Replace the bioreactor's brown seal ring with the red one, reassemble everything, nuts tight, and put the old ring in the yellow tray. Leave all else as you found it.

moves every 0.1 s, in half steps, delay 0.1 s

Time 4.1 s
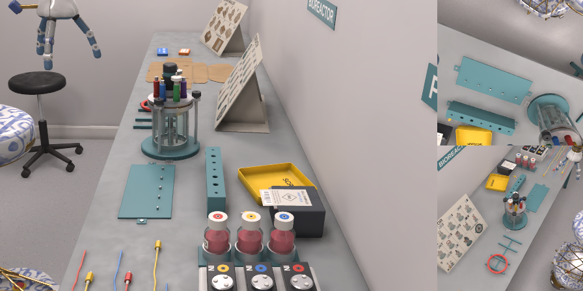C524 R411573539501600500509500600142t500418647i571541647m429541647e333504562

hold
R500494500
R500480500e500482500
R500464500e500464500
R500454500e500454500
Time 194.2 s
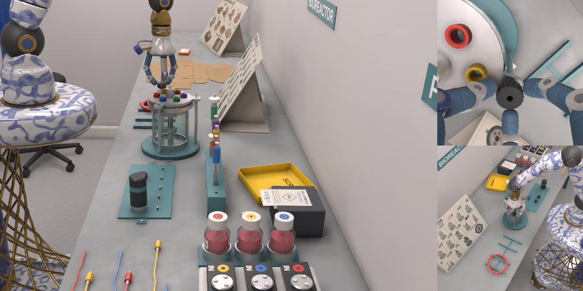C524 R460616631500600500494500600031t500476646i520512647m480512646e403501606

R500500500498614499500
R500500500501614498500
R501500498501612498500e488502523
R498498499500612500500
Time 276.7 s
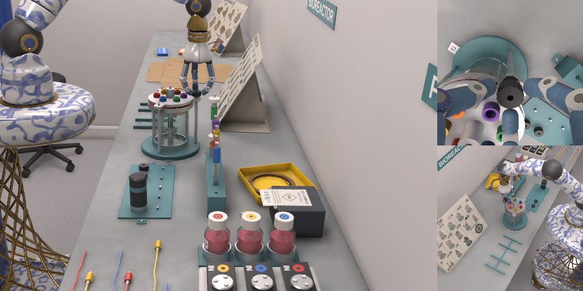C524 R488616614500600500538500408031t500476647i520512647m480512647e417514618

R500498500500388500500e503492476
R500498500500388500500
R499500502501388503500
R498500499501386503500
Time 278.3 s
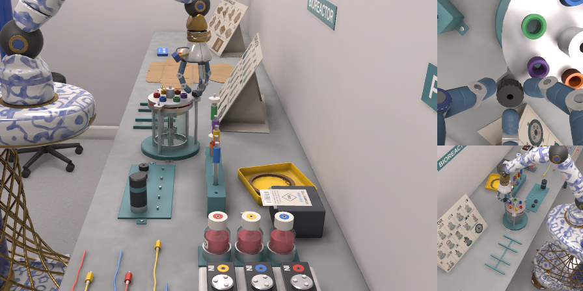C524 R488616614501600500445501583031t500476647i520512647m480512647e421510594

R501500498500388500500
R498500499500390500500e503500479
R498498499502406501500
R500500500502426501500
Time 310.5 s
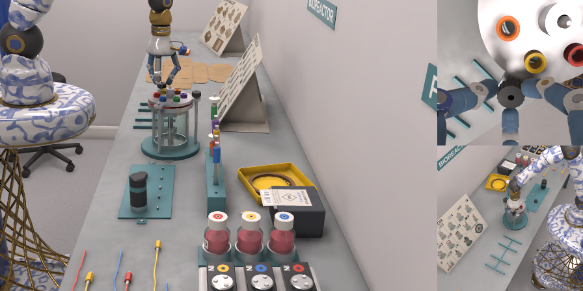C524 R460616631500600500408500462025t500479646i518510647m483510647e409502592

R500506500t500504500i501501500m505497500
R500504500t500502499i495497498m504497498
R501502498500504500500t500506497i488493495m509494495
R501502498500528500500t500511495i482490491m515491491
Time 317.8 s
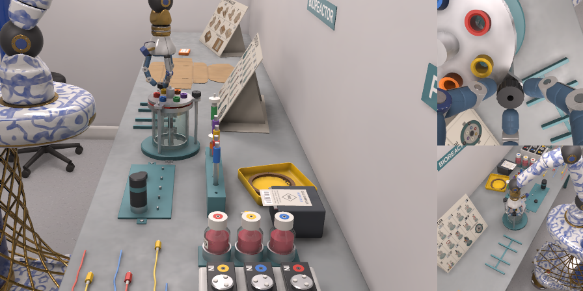C524 R460616631500600500430500571031t500476647i520512647m480512647e406501598

R500500500500388500500
R500500500500386500500
R500500500502390501500
R501500498502406501500
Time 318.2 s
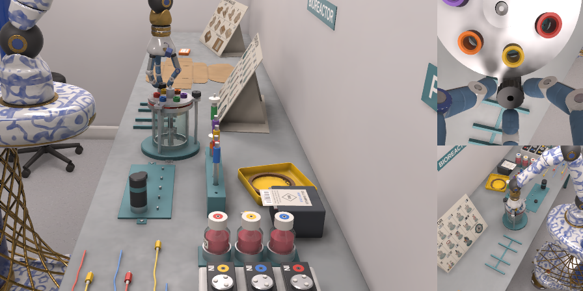C524 R460616631500600500400500497031t500476647i520512647m480512647e408502594

R500500500500428500500
R498500499500458500500
hold
hold
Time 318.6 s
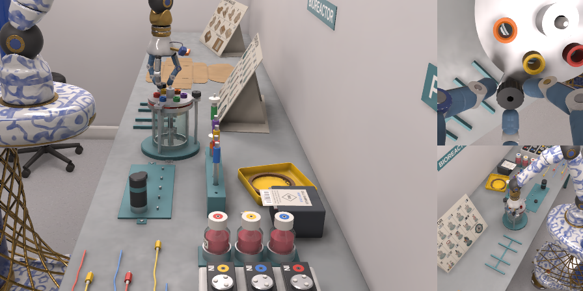C524 R460616631500600500407500463031t500476647i520512647m480512647e409502592

R500498500
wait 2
R500502500t500506500i495497500m504497500
R500506500
R500506500t500506500m505497500
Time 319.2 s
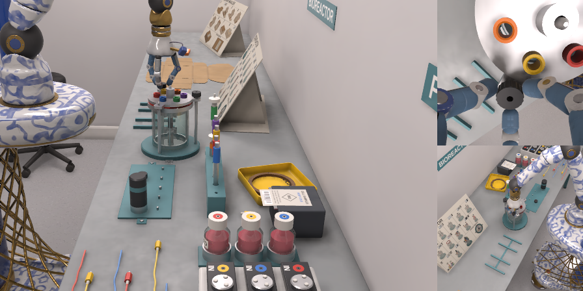C524 R460617631500600501407500463025t500480647i517510647m482510647e410502592

R501506503t500501500m502499500
Rt500506497i493496497m507496497
R500502500500504500500t500511495i487492493m512493493
R500502500500528500500t500514493i482490490m517490490
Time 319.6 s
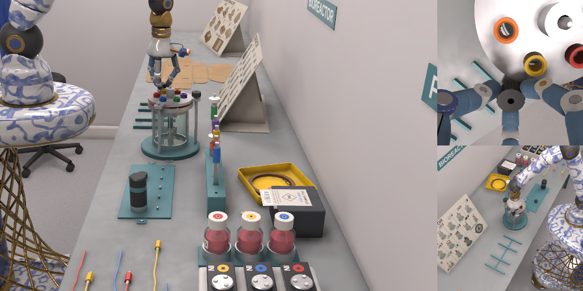C524 R460617631500600500407500465022t500482647i517510647m484510647e410502592

R500500500500556500500
R500500500500586500500m515490492e488496523
R500500500498610499500
R499500502498620499500m515490491
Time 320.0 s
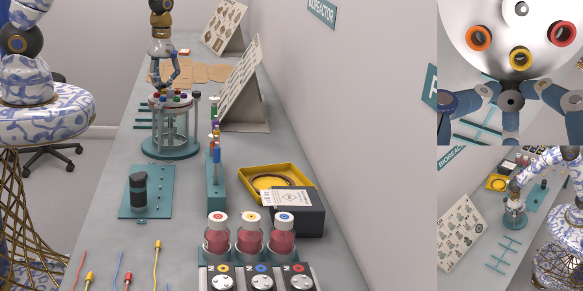C524 R460617631500600500402500522021t500482646i516509646m484510646e408502596

R499500502498620499500
R500500500500620500500
R500500500500622500500
R500500500498622499500
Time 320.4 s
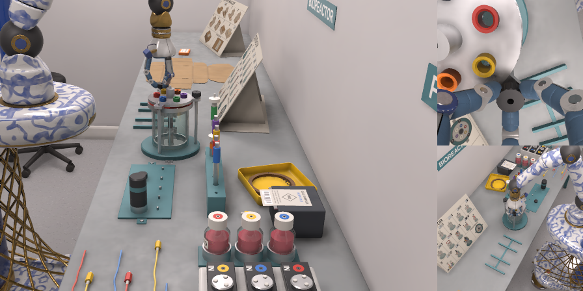C524 R460617631500600500456500590021t500482646i516509646m485509646e406501600

R499500502498620499500
R499500502499622497500
R500500500501622498500
R502500501500622500500
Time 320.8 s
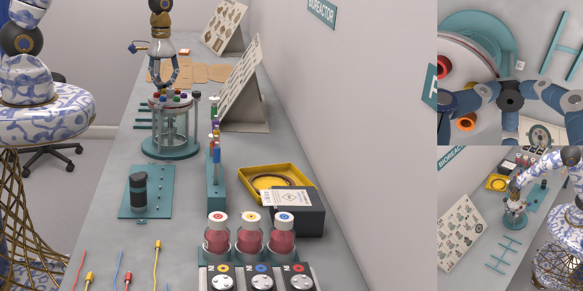C524 R460617631500600500542500591020t500482646i516509646m484509646e404501604

R502500501500620500500
R501500503498620499500e488502528
R499500502498622499500
R500500500498622499500
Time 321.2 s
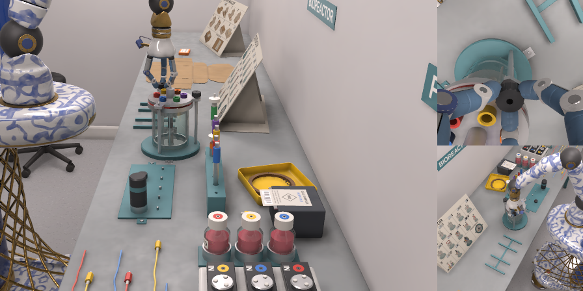C524 R460618631500600499597501524021t500482647i515509646m484509646e402502610

R500500500501622498500
R500500500501622498500
R500500500498620499500
R502500501498620499500
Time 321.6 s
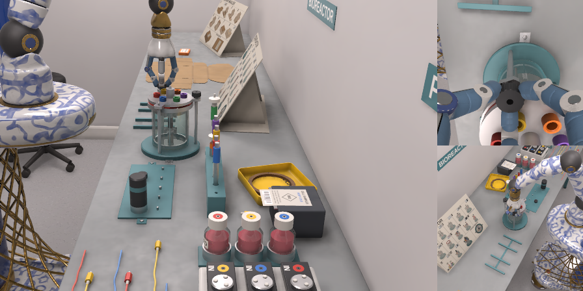C524 R460618631499600500580500440020t500482646i515509646m484509646e400503614

R502500501498622499500
R500500500500622500500e486508531
R500500500500622500500
R499500502498620499500
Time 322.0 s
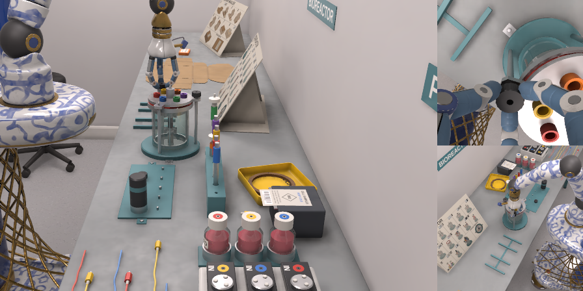C524 R460618631499600501503501400020t500482646i515509646m484509646e398504620

R500500500498620499500
R500500500498622499500
R499500502498618499500
R499500502498598499500
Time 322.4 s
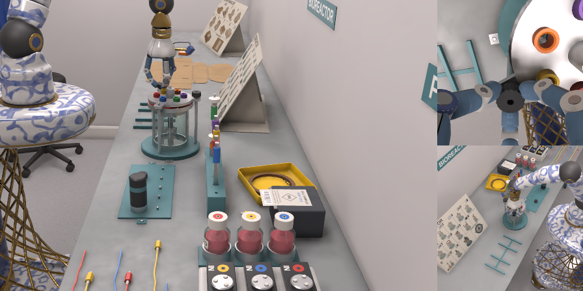C524 R460618631500600500425500434021t500482646i516510646m484509646e395507626

R500500500500576500500
R500500500500542500500
R500500500500514500500
hold
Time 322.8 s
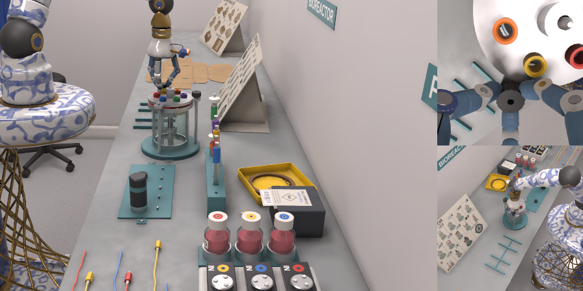C524 R460618631500600501406500465021t500482646i516509646m484509646e393508629

hold
Rt500506497i491495496m508495496
R499498502t500499500i499500500m501500500
Ri501500500m499500500
Rt500499500i501501500m498501500
Rt500498500i501501500
Rt500498500i501501500m498501500
Rt500498500i502501499
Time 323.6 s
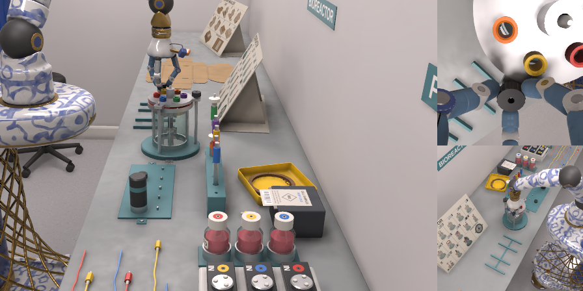C524 R460618631500600501407500464028t500478647i520511647m481511646e393508629

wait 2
Rt500499500m499500500
R500498500500488500500
R500496500500468500500t500499500
R501494498500440500500t500499500m499501500
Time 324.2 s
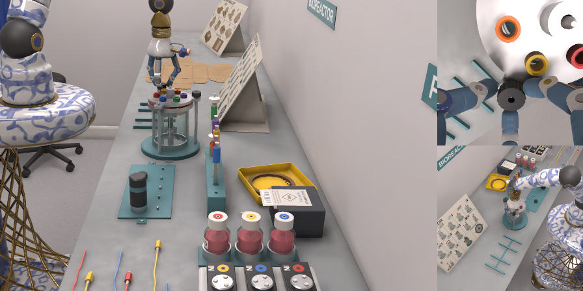C524 R460617632500600501411500455030t500477647i520512646m480511646e394507628

R501494498500410500500
R500494500500392500500
R500496500500388500500
R500498500502388501500
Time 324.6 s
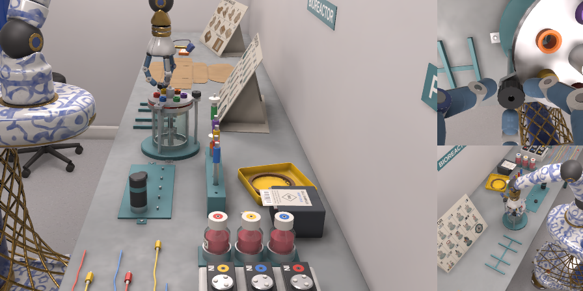C524 R460616631500600500464500407031t500476647i520512646m480512647e396504622

R500500500502388501500e511494478
R500500500502386501500
R500500500500386500500
R501500498500388500500
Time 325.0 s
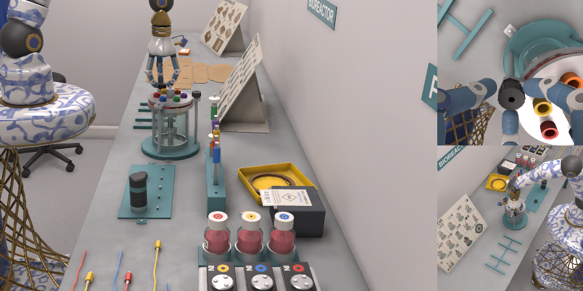C524 R460616631500600500545500411031t500476647i520512646m479512647e398503617

R498500499499388502500
R500500500501386503500
R500498500502386501500
R500500500502388501500
